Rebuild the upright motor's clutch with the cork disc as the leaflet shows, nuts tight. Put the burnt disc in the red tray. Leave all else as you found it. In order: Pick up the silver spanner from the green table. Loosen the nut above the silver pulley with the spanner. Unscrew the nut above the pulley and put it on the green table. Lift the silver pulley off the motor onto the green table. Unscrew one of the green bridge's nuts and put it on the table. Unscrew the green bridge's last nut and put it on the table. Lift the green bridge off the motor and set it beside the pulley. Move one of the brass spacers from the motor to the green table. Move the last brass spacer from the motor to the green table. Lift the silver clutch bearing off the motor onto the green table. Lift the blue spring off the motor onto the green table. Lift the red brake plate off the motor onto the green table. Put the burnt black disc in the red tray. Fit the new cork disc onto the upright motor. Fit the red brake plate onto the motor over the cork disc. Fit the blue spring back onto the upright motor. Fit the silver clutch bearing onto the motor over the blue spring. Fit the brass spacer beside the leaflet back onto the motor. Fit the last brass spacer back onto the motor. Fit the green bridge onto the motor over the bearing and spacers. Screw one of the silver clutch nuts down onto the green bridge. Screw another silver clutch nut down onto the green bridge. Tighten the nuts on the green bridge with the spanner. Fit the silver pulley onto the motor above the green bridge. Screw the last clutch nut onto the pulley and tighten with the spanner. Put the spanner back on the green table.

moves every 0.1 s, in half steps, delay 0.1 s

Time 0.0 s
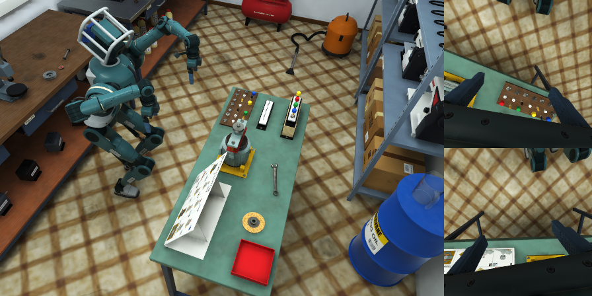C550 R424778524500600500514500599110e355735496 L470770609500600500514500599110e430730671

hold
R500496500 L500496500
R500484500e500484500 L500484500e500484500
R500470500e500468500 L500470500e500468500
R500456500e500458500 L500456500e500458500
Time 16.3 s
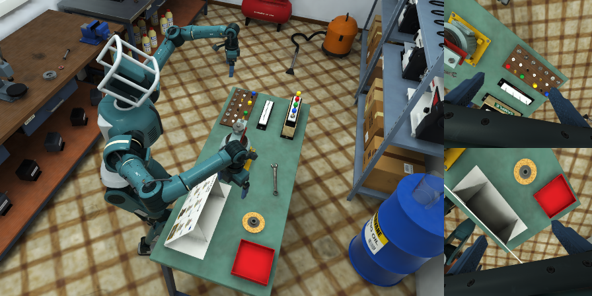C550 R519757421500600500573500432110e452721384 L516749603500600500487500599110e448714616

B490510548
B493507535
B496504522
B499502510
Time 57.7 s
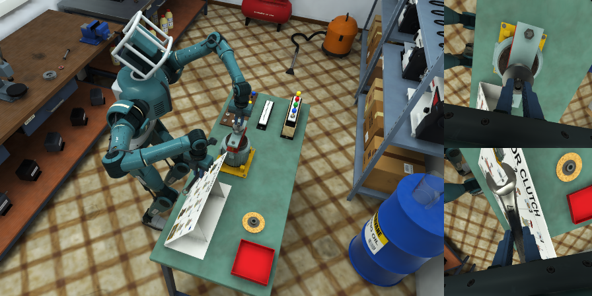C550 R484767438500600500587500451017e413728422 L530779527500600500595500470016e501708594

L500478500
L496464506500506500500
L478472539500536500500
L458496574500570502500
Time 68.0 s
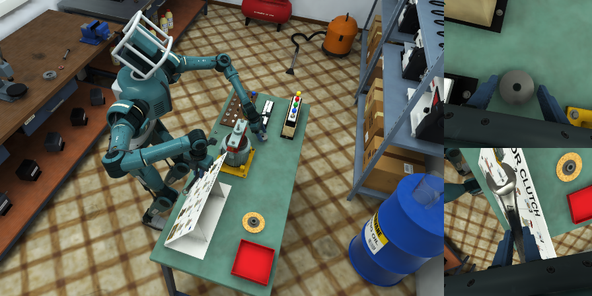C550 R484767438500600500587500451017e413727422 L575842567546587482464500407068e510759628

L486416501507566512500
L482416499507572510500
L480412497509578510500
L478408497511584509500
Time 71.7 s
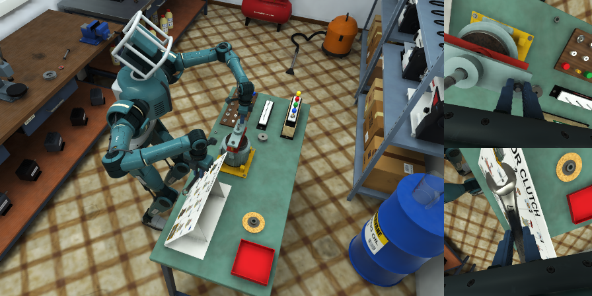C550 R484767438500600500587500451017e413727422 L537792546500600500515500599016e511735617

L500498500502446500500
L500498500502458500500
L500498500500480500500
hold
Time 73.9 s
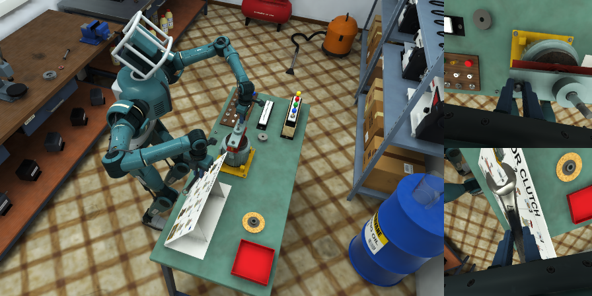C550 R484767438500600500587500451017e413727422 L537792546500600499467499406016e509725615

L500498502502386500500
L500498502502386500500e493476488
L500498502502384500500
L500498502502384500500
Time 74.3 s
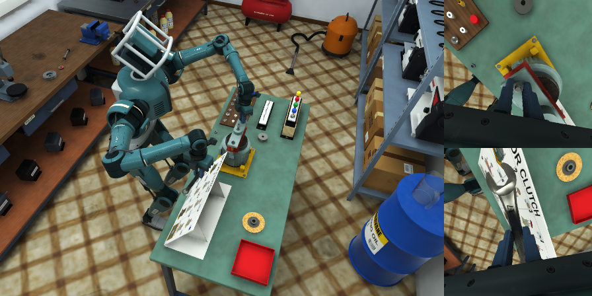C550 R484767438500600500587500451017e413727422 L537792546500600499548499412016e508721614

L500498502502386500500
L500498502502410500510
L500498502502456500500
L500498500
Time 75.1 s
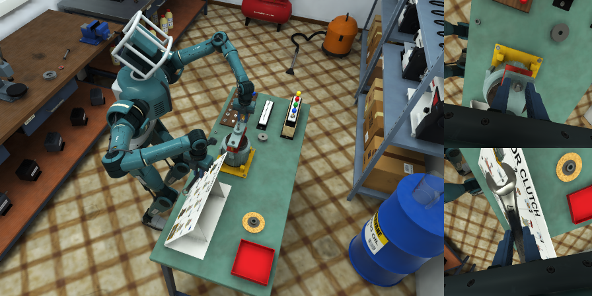C550 R484767438500600500587500451017e413727422 L537792546500600500595500470026e507718612

L500502500500618500500e505516510
L500500500498618500500
L498500500500618502500
L500500500500618500500
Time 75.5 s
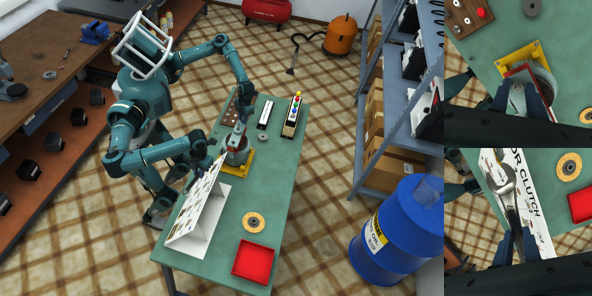C550 R484767438500600500587500451017e413727422 L537792546500600500543500410026e508722614

L500502500498618500500
L500500500498618502500e504514506
L500500500500620500500
L500500500500618500500
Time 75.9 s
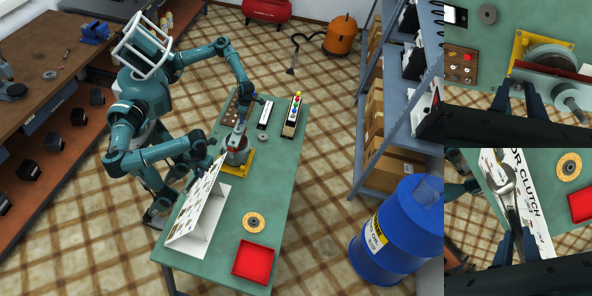C550 R484767438500600500587500451017e413727422 L537792546500600500449500414026e510726615

L498502500500618500500
L500500500498618502500
L500500500498618502500e502512504
L500500502500618500500
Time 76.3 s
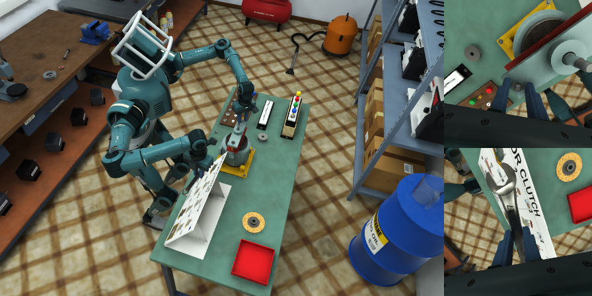C550 R484767438500600500587500451017e413727422 L537792546500600500404500473026e510729616

L500498500500618500500
L500500500500618502500
L500502500498618502500e502510502
L500500500498616500500
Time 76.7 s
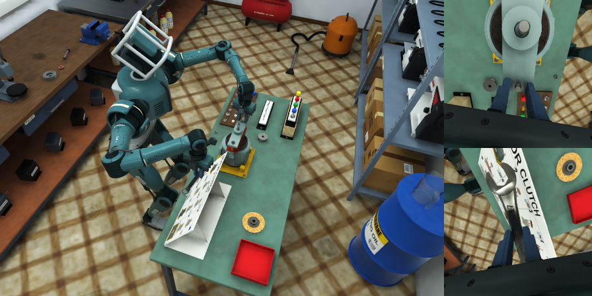C550 R484767438500600500587500451017e413727422 L537792546500600500418500557026e511732616

L498500500498618500500
L498500500500620500500
L500500500500618500500e502506498
L500500500500618502500
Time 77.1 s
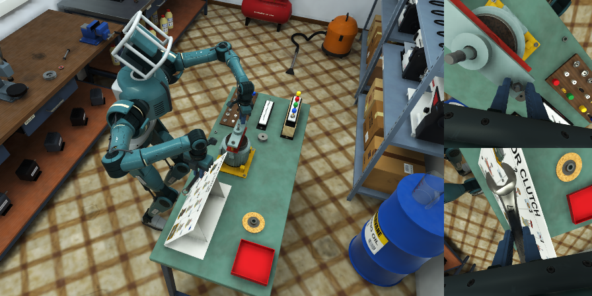C550 R484767438500600500587500451017e413727422 L537792546500600500502500600026e511735617

L500500500500618502500
L500500500500592500500
L500500500500546500500
hold
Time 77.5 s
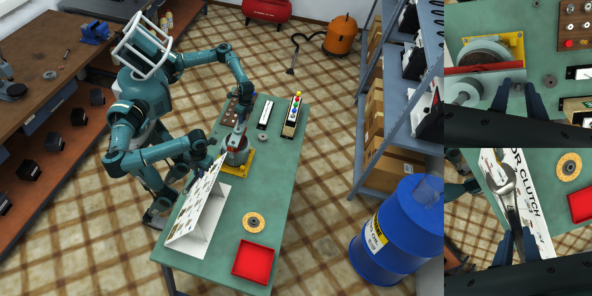C550 R484767438500600500587500451017e413727422 L537792546500600500565500576026e512736617

hold
L500500500500500500474
hold
hold
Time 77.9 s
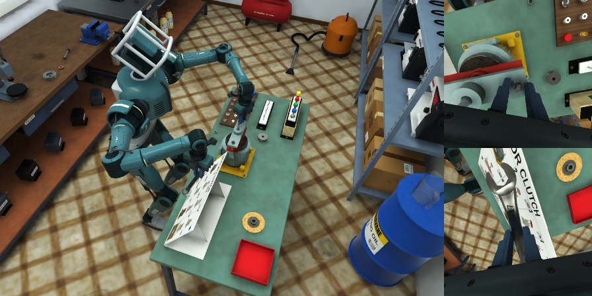C550 R484767438500600500587500451017e413727422 L537792546500600500569500572017e512736617

hold
L500500500500492500500
L500500500500450500500
L500500500500408500500e498488500
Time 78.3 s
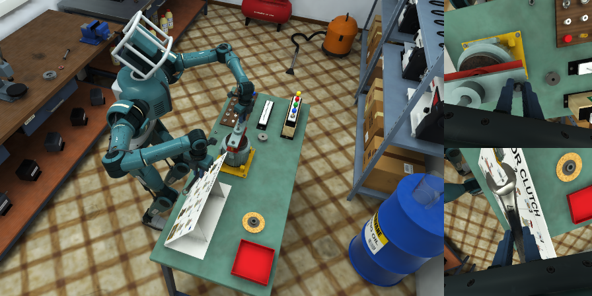C550 R484767438500600500587500451017e413727422 L537792546500600500564500577016e512736617

L500500500500388498500
L500500500500382498500
L500500500502380500500
L500500500502380500500e496486500
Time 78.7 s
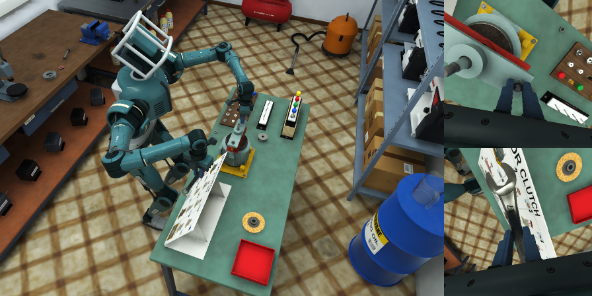C550 R484767438500600500587500451017e413727422 L537792546500600500488500599016e511734617

L500500500502380498500
L500500502502382498500
L500500502502384500500
L500500502502382500500e496484498
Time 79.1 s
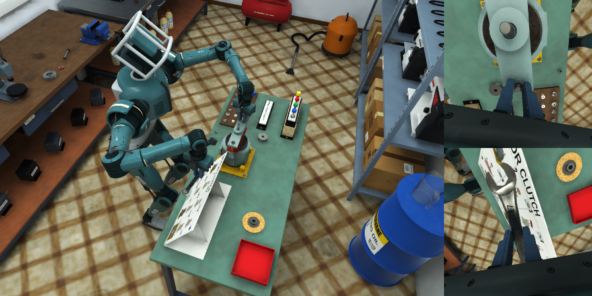C550 R484767438500600500587500451017e413727422 L537792546500600500416500554016e511732616

L500500502502380500500
L500500502502382500500
L500500502502382498500
L500500502502380498500
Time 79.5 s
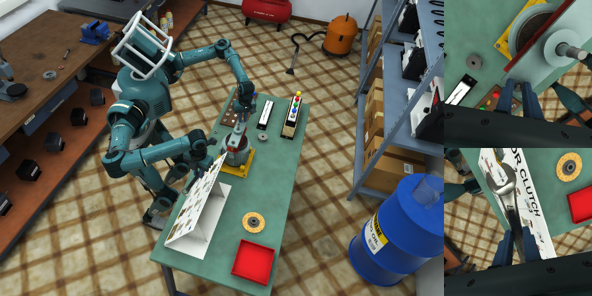C550 R484767438500600500587500451017e413727422 L537792546500600499404500471016e510729616

L500500502502382500500e496482494
L500500502502382500500
L500500502502382500500
L500498502502380500500
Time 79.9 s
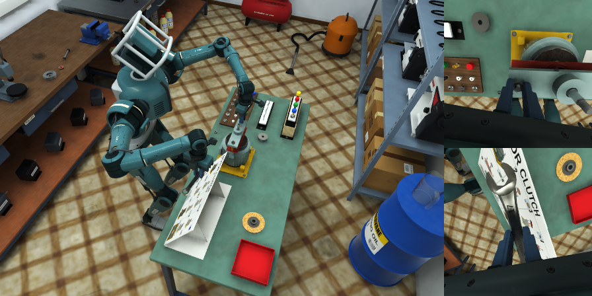C550 R484767438500600500587500451017e413727422 L537792546500600499461499408016e509726615

L500498502502382500500e493478490
L500498502502382500500
L500498502502380500500
L500498502502382500500
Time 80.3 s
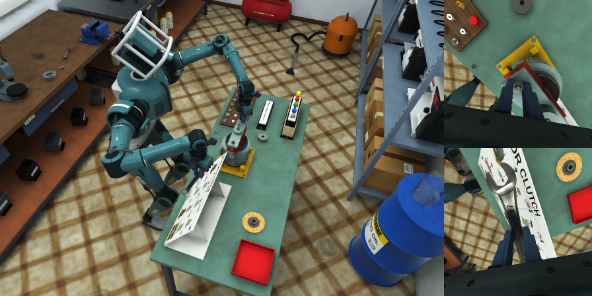C550 R484767438500600500587500451017e413727422 L537792546500600499546499411016e508722614

L500498500502382500500
L500498500502388500510e491474486
L500498500502430500500
hold
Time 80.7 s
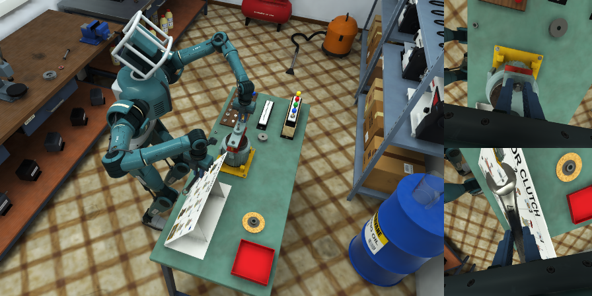C550 R484767438500600500587500451017e413727422 L537792546500600499596500472022e507718613

hold
L500500500500508500500
L500500500500548500500
L500500500500592500500
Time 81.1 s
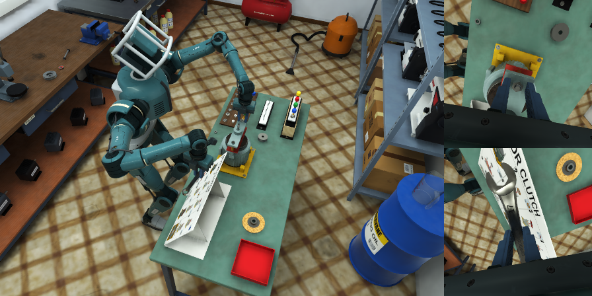C550 R484767438500600500587500451017e413727422 L537791546500600500595500470026e506717612

L500502502500614500500
L500502500500618502500
L498500500500618502500
L500500500498618500500
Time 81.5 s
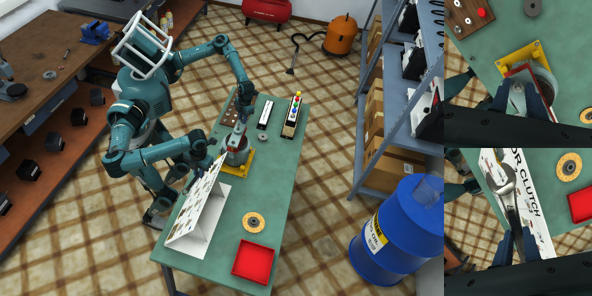C550 R484767438500600500587500451017e413727422 L537792546500600500543500410026e508722614

L500500500498618500500e502512506
L500500500500618500500
L500500500500618500500
L500500500500620502500
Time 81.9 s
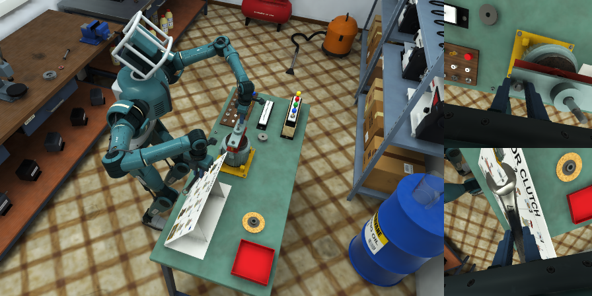C550 R484767438500600500587500451017e413728422 L537791546500600500459500409026e509725615

L500500500498620502500
L500500500498618500500e502510506
L498500500498618500500
L498500500500618500500
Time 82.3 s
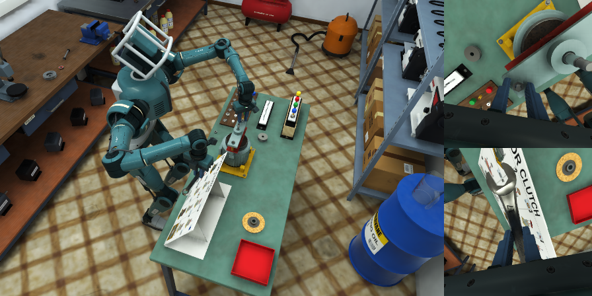C550 R484767438500600500587500451017e413727422 L537791546500600500401500484026e510729616

L500502500500618500500
L500500500500618500500
L500500500500618502500e502508500
L500500500500618502500
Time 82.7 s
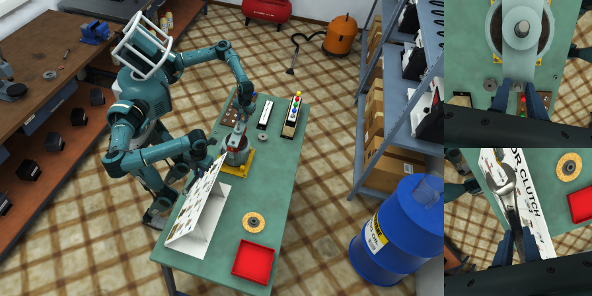C550 R484767438500600500587500451017e413727422 L537792546500600500425500566026e511732616

L500500500498616500500
L500500500498618500500
L500500500500618502500
L500500500500620502500e502508498
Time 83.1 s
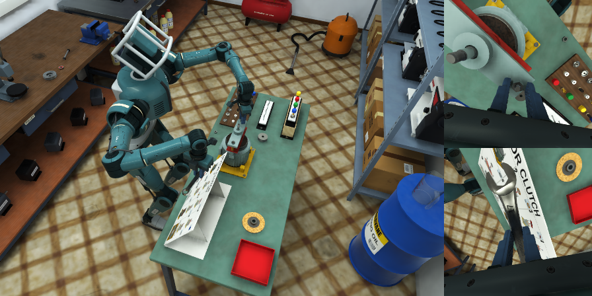C550 R484767438500600500587500451017e413727422 L537791546500600500491500600026e511734617

L500500500500616500500
L500500500498608500500
L500500500500570500500
L500500500500526500500
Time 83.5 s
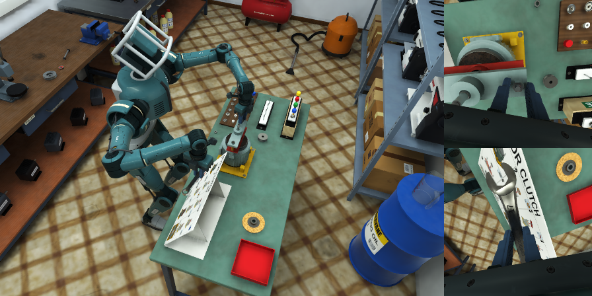C550 R484767438500600500587500451017e413727422 L537791546500600500565500576026e512736617

hold
hold
L500500500500500500474
hold
hold
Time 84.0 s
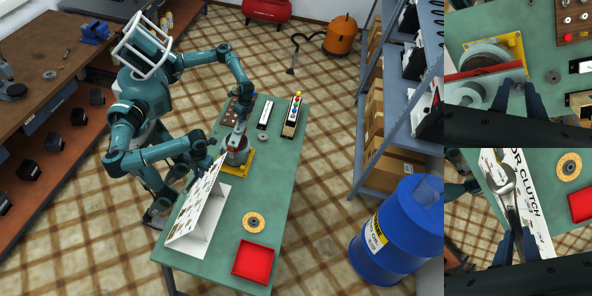C550 R484767438500600500587500451017e413727422 L537791546500600500569500572021e512737617

hold
L500500500500492500500
L500500500500450500500e498490500
L500500500500408500500
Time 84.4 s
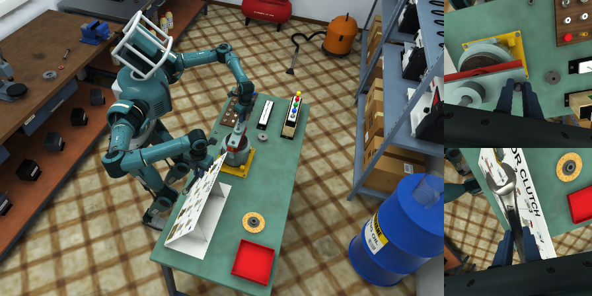C550 R484767438500600500587500451017e413727422 L537791546500600500564500577016e512736617

L500500500502388500500
L500500500502382500500
L500500500502382498500
L500500500500384498500e496482500
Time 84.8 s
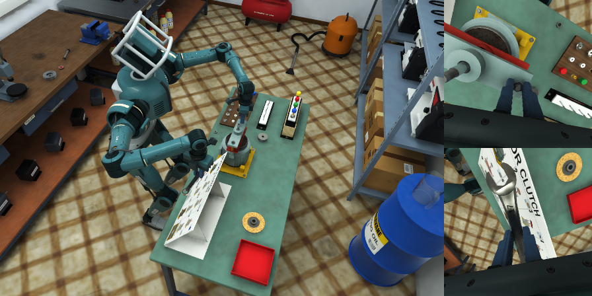C550 R484767438500600500587500451017e413727422 L537791546500600500498500600016e511735617

L500500500500382498500
L500500500502382500500
L500500500502382500500
L500500502502380498500
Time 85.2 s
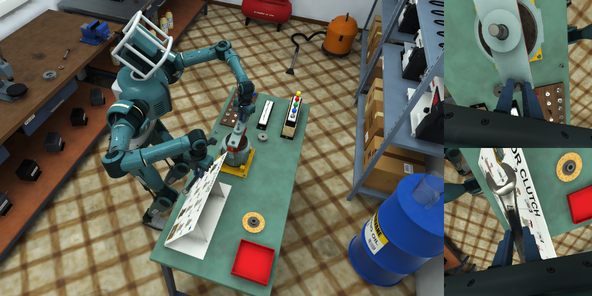C550 R484767438500600500587500451017e413727422 L537791546500600500423500563016e511732616

L500500502502382498500
L500500502502382500500e496482496
L500500502500382500500
L500500502502382498500
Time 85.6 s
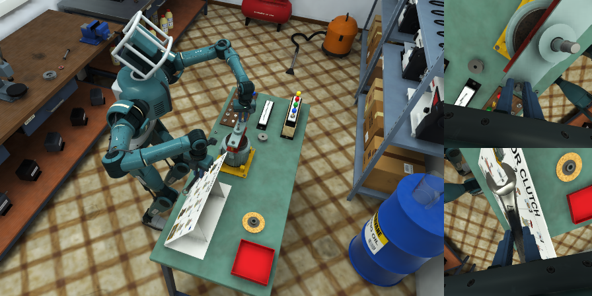C550 R484767438500600500587500451017e413727422 L537791546500600500402500481016e510729616

L500500502502382500500
L500500502502382500500
L500500502502382498500e494480494
L500500502502382500500
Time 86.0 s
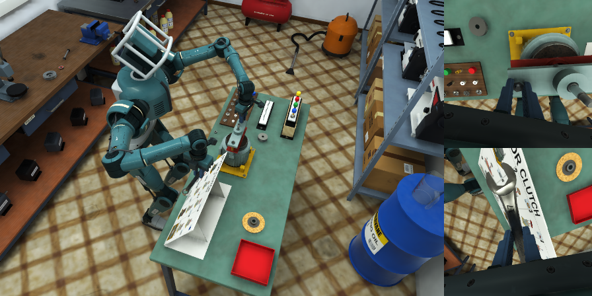C550 R484767438500600500587500451017e413727422 L537791546500600499461499408016e509725615

L500500502502380500500
L500500502502382500500
L500500502502382500500e493476490
L500500502502382500500
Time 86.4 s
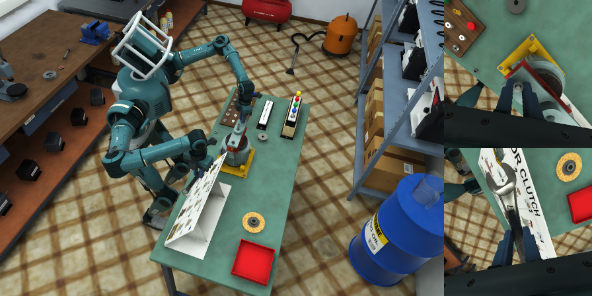C550 R484767438500600500587500451017e413727422 L537791546500600499536499407016e508723614

L500500502502382500500
L500498502502390500510
L500498502502430500500
hold
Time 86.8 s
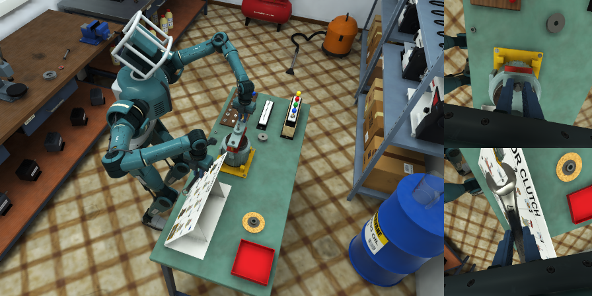C550 R484767438500600500587500451017e413727422 L537791546500600499596500472024e507718613

hold
L500500498502508500500
L500500498500546500500
L500500500500590500500
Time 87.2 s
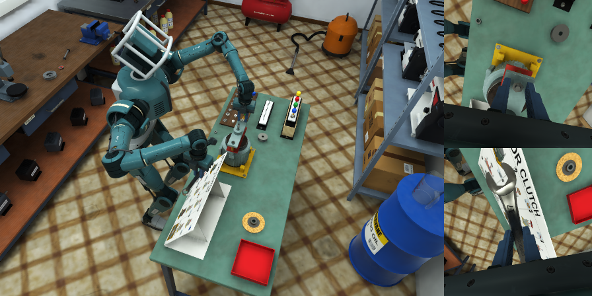C550 R484767438500600500587500451017e413727422 L537791546500600500597500475026e507718612

L500502502500610502500
L500502500500614502500e506518504
L500500500498612500500
L500498500498614500500
